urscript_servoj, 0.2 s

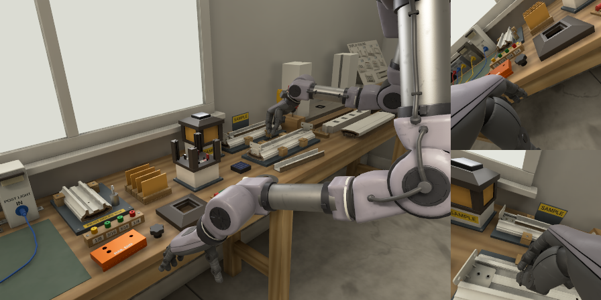R joints -1 13 96 11 -58 34, 488 -337 841, 6 30 -95, 90 -43 -8, 1, tips 15 38 124, 21 55 125, 5 53 126, -12 41 61, -27 38 55. L joints -19 14 95 12 -38 2, 357 355 745, 0 0 -100, -100 0 0, 96, tips 15 12 123, 26 -105 124, 5 -106 125, -16 -106 122, -40 -102 103. Torso joints 548. Base. Camera -19 795 1264, 50 -78 -37, -85 -53 -4
servoj([-0.0199, 0.2309, 1.6684, 0.1975, -1.0156, 0.5908]) # right
rq_move(253) # right
set_thumb([0.015, 0.038, 0.124]) # right
set_index([0.021, 0.055, 0.125]) # right
set_middle([0.005, 0.053, 0.126]) # right
set_ring([-0.012, 0.041, 0.061]) # right
set_little([-0.027, 0.038, 0.055]) # right
servoj([-0.3354, 0.2441, 1.6540, 0.2156, -0.6704, 0.0337]) # left
rq_move(0) # left
set_thumb([0.015, 0.012, 0.123]) # left
set_index([0.026, -0.105, 0.124]) # left
set_middle([0.005, -0.106, 0.125]) # left
set_ring([-0.016, -0.106, 0.122]) # left
set_little([-0.040, -0.102, 0.103]) # left
set_torso([0.548])
set_base([0.000, 0.000, 0.0000])

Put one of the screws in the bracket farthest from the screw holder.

servoj([0.0132, 0.1340, 1.6223, 0.1864, -0.9886, 0.5461]) # right
rq_move(255) # right
set_thumb([0.016, 0.043, 0.123]) # right
set_index([0.021, 0.052, 0.125]) # right
set_middle([0.005, 0.051, 0.125]) # right
set_ring([-0.011, 0.041, 0.061]) # right
servoj([-0.3355, 0.2445, 1.6541, 0.2178, -0.6705, 0.0330]) # left
set_base([0.000, 0.000, 0.0005])
